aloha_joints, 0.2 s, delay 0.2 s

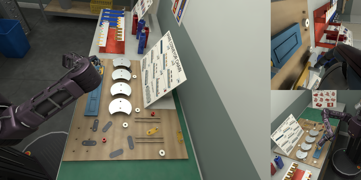R joints 114 21 -120 111 43 -72 48, 566 -48 925, 49 -56 -67, 75 66 -1, 32, tips 13 8 104, 13 68 105, 5 38 54, -8 35 48, -18 34 44. Torso joints 544. Base. Camera 177 -561 1527, 53 32 -78, 63 -77 11
[1.994, 0.363, -2.092, 1.943, 0.755, -1.254, 0.843, 0.40, 0.013, 0.008, 0.104, 0.013, 0.068, 0.105, 0.005, 0.038, 0.054, -0.008, 0.035, 0.048, -0.018, 0.034, 0.044, 0.544, 0.000, 0.000, 0.000]

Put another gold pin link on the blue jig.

[1.931, 0.212, -2.063, 1.776, 0.776, -1.249, 0.837, 0.21, 0.013, 0.016, 0.104, 0.013, 0.061, 0.105, 0.005, 0.038, 0.054, -0.008, 0.036, 0.048, -0.018, 0.035, 0.044, 0.543, 0.000, 0.000, 0.000]
